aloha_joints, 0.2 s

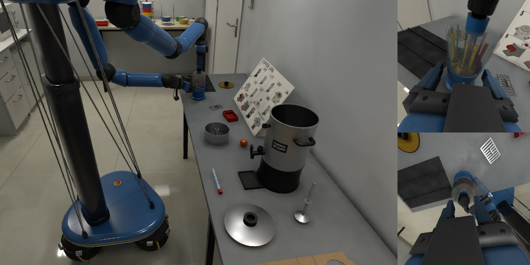R joints -24 51 55 0 -105 60, 648 33 971, 0 0 -100, -59 -80 0, 48. L joints -26 5 79 -49 -28 55, 629 34 834, 92 -6 -39, -6 -100 0, 94. Torso joints 685. Base. Camera -358 -1117 1520, 55 62 -56, 76 -65 3
[-0.456, 0.094, 1.374, -0.855, -0.482, 0.958, 1.00, -0.414, 0.882, 0.954, -0.001, -1.838, 1.050, 0.51, 0.685, 0.000, 0.000, 0.000]

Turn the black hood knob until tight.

[-0.487, 0.015, 1.503, -0.827, -0.538, 0.928, 1.00, -0.413, 0.901, 0.990, -0.001, -1.893, 1.050, 0.51, 0.685, 0.000, 0.000, 0.000]
